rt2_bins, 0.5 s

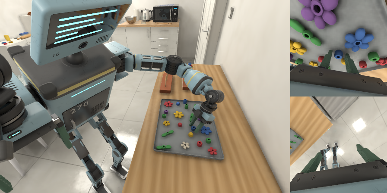R 420 -269 1145, 0 0 -100, 0 -100 0, 110. L 542 338 803, -21 -37 -90, 86 -51 1, 40. Base. Camera 712 -247 1429, -54 61 -58, 77 64 -5

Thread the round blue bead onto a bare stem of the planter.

0 128 128 128 128 128 128 0 124 131 139 128 128 126 199 128 128 128
